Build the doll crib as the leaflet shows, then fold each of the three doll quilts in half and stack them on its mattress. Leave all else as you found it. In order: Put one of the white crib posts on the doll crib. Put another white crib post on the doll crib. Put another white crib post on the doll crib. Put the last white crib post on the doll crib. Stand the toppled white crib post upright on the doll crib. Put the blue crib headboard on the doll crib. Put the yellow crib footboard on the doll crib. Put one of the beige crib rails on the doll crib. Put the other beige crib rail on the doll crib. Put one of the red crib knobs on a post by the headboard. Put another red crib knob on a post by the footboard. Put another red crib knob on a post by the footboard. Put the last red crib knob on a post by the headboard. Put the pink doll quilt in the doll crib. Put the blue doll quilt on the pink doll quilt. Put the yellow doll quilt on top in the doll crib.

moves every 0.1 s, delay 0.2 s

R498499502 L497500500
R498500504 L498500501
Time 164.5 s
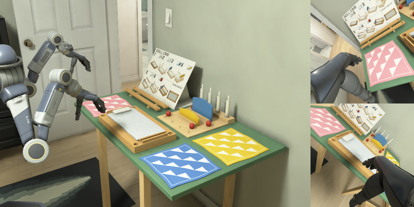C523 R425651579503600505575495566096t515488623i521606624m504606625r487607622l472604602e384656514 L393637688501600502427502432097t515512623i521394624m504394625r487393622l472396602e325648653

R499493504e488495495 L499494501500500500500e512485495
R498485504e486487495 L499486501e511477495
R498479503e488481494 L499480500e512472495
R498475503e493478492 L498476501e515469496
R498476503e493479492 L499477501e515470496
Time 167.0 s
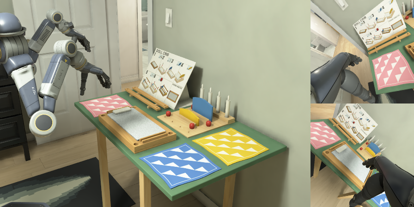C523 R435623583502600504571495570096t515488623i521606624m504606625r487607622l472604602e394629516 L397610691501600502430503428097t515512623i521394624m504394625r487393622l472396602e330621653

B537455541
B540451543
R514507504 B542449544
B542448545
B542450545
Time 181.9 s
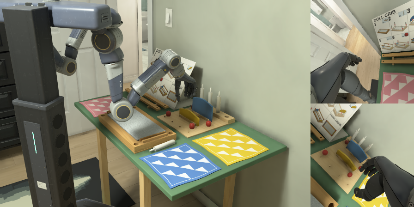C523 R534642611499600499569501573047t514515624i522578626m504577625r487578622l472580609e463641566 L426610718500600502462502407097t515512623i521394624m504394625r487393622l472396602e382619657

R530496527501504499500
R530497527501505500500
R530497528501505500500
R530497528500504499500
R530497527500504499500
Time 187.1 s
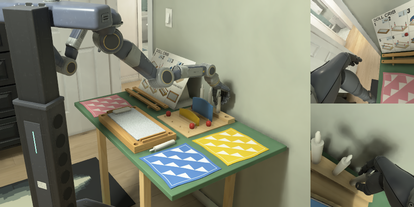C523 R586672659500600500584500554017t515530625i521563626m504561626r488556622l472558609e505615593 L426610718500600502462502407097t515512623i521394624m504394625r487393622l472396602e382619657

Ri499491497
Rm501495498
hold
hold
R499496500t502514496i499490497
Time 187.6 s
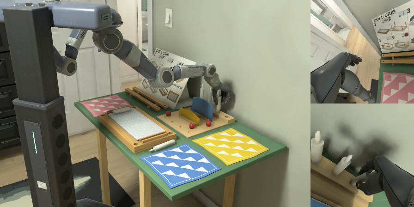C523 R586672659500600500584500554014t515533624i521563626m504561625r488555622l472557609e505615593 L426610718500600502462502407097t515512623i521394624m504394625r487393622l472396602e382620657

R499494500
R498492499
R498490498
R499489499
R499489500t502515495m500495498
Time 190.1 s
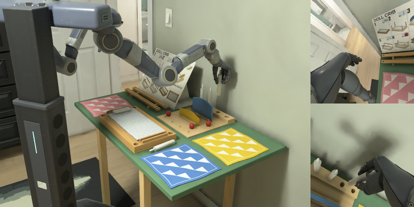C523 R583639656501600500584499554014t515533625i522562626m503561625r488555622l472557609e509612589 L426610718500600502462502407097t515512623i521394624m504394625r487393622l472396602e382619657

R470497475500496500500
R470500475500495501500e484519480
R470501475500495501500e483518480
R470502475500496500500
R470503474500496500500
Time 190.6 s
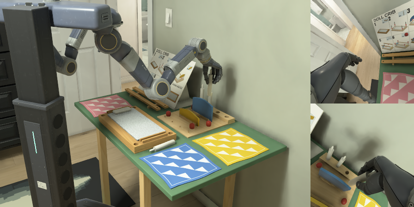C523 R568637643501600501579499561014t515533625i522562626m503561625r488555622l472557609e501623579 L426610718500600502462502407097t515512623i521394624m504394625r487393622l472396602e382619657

R471503473500496501500
R471504473500496501500
R472505474500495500500
R472506474500495500500
R472506473500496500500
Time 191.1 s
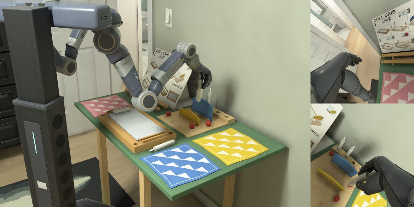C523 R552639629501600501575498566014t515533625i522562626m503561625r488555622l472557609e487633571 L426610718500600502462502407097t515512623i521394624m504394625r487393622l472396602e382619657

R472506473500496501500
R473505473500496501500
R473505473500496500500
R472506473500496500500
R472506474501496500500
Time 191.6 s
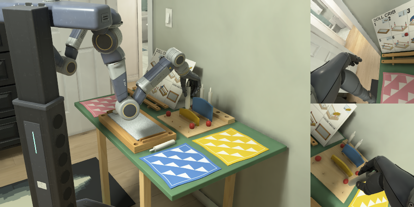C523 R537642614501600502569498572014t515533625i522562626m503561625r488555622l472557609e469640567 L426610718500600502462502407097t515512623i521394624m504394625r487393622l472396602e382619657

R473506474500496500500
R473508474500495501500
R476515476500496501500
R480521480500497500500
R486524486500498500500
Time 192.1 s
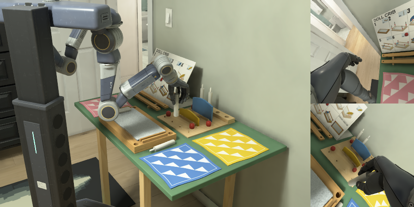C523 R522647600501600503563497578014t515533625i522562626m503561625r488555622l472557609e449642570 L426610718500600502462502407097t515512623i521394624m504394625r487393622l472396602e382619657

R491525492
R496522496t503517495i498488496m501494497
R499517498
R500510499
R499505499
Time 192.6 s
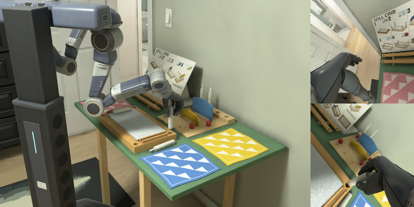C523 R517660595501600503561497579014t516533625i521562626m504561625r488555622l472557609e434639576 L425610718500600502462502407097t515512623i521394624m504394625r487393622l472396602e382619657

R499502499
hold
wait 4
R500500500t501517494
hold
hold
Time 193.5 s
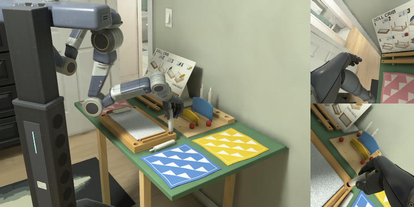C523 R517662595501600503561497579014t516532625i521562626m504560625r488555622l472557609e433639577 L426610718500600502462502407097t515512623i521394624m504394625r487393622l472396602e382619657

hold
R499500499
R499502499
R500504499
R500504498501500501500
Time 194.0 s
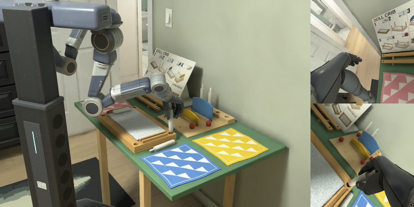C523 R517662595501600503561497579014t516532625i521562626m504560625r488555622l472557609e433639577 L426610718500600502462502407097t515512623i521394624m504394625r487393622l472396602e382619657

R499504499
R499503499
R499503499
R499503499
R499503500
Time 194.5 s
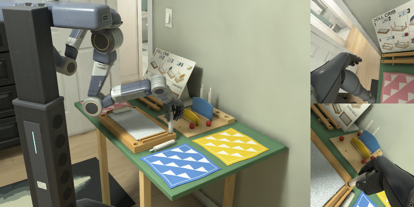C523 R517665594500600504561497579014t516532625i521562626m504560625r488555622l472557609e432639577 L426610718500600502462502407097t515512623i521394624m504394625r487393622l472396602e382619657

R499503500t500517495
R499503499
R500503499
R500503499
R499502500
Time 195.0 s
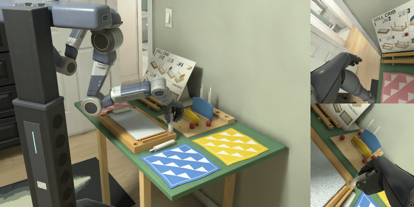C523 R517667594500600504561497579014t515532625i521562626m504561625r488555622l472557609e431639577 L426610718500600502462502407097t515512623i521394624m504394625r487393622l472396602e382619657

R499503500
R499503499
R499503499
R500503499
R500503499
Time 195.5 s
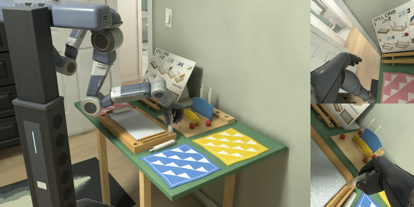C523 R517669594500600504561497579014t515532625i521562626m504561625r488555622l472557609e431639577 L426610718500600502462502407097t515512623i521394624m504394625r487393622l472396602e382619657

R499503499
R499503499
R499503499
R500503500
R500503500t501517494m501495498
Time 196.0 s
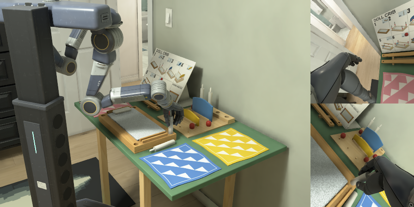C523 R517671594500600504561497579014t515532625i521562626m504561625r488555622l472557609e430638578 L426610718500600502462502407097t515512623i521394624m504394625r487393622l472396602e382619657

hold
R499500499
R499500499
hold
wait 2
R499500499
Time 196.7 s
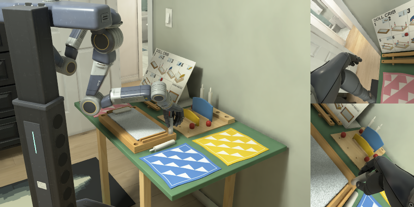C523 R517672594500600504561497579014t515532625i521562626m504561625r488555622l472557609e430638578 L426610718500600502462502407097t515512623i521394624m504394625r487393622l472396602e382619657

R499501499
hold
R499502499
hold
R499503499
hold
R499504499
R500505499
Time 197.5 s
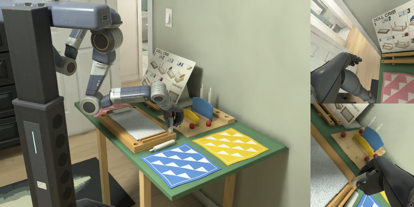C523 R517673594500600504561497579014t515533624i521562626m504561625r488555622l472557609e430638578 L425610718500600502462502407097t515512623i521394624m504394625r487393622l472396602e382619657

hold
R499500499
hold
hold
hold
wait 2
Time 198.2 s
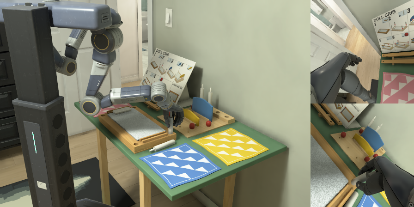C523 R517672594500600504561497579014t515533624i521562626m504561625r488555622l472557609e430638578 L426610718500600502462502407097t515512623i521394624m504394625r487393622l472396602e382619657

Rt502524491i499483493m500493497
Rt503529488i499480492m500491497
R500502499t503530488
R500503499
R499503499
R499504499
hold
